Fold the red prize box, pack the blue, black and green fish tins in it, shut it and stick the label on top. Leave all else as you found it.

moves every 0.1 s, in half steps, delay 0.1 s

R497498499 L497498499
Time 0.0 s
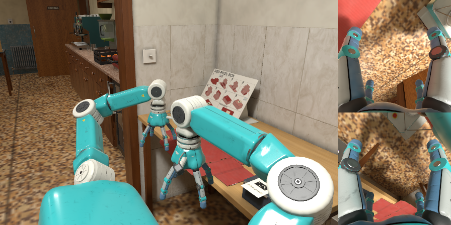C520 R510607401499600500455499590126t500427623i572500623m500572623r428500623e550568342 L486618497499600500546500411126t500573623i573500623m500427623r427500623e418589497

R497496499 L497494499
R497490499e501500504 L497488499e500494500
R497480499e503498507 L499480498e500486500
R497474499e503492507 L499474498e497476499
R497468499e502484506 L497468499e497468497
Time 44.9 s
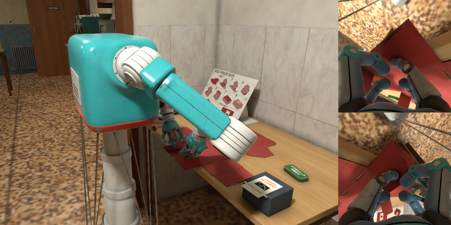C520 R518642505480588543462453580005t500501622i520500591m500519591r480500591e538577411 L503647540521588457463547580006t500500623i519500591m500480591r481500591e430605600

R482542531
R488542521t500501500
R495526511
R501502498 L497494505t500505503
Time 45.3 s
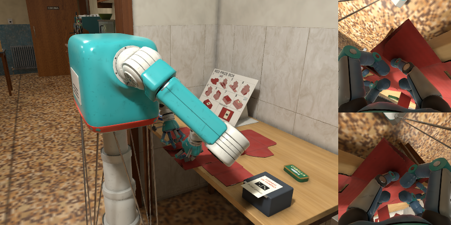C520 R516649509480588542462453580003t500502622i520500591m500519591r480500591e536583417 L503647540521588457463547580006t500500623i519500591m500480591r481500591e430605600

R517458466502500501500t500498501 L485458535498500499500
R534420434504500502500t500498502 L474420567
R554410422503500499500t500498502 L472410589t500499499
R569418427496500498500t500499501 L485416599504500502500t500497498
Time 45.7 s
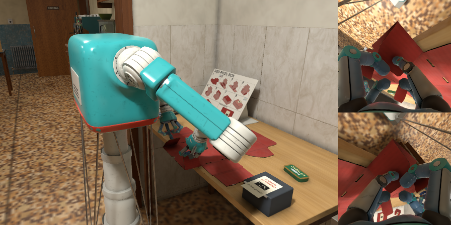C520 R523636498480588544462452579005t500501623i520500591m500519591r480500591e539570405 L499634552521588457463548579010t500504626i519500591m500480591r481500591e426599611

R587420449486500493500 L515418601513502506500t500496498e524450561
R593422474480498490500 L538422590520502510500
R563448491485498495500 L532450553514500507500
R522480495 L513480520
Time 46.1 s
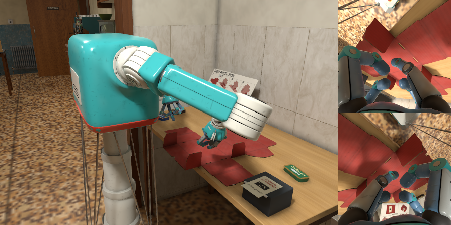C520 R541621490483593534460462584005t500500624i520500591m500519591r480500591e544555402 L505620570517593466460538584006t500500624i519500591m500480591r481500591e433590621

R497496496498500499500 L497494501502500501500
hold
hold
hold
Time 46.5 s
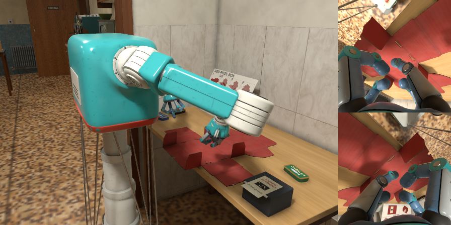C520 R540621490484593534460463584005t500500624i520500591m500519591r480500591e544554402 L504620570516593466460537584006t500500624i519500591m500480591r481500591e433589621

hold
hold
hold
hold
Lt500504501i501500503m500499503r499500503
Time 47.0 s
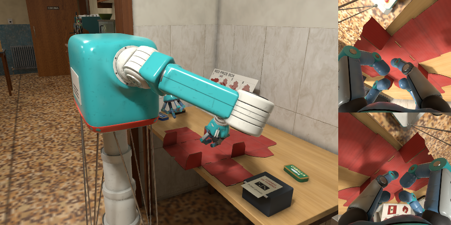C520 R540621490484593534460463584005t500500624i520500591m500519591r480500591e544554402 L504620570516593466460537584006t500500624i519500591m500480591r481500591e433589621

Lt500521506i508500518m500492518r492500518
Lt500542507i529500531m500472531r472500531
L500498500t500556502i543500529m500458529r458500529
Lt500549496i545500515m500455515r455500515
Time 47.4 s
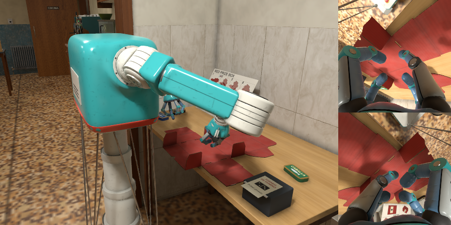C520 R540621490484593534460463584005t500500624i520500591m500519591r480500591e544554402 L504620570516593466460537584084t500547630i551500624m500450623r449500624e433589621

hold
Lt500518494i515500498r485500498
Lm500495499
Lm500498500
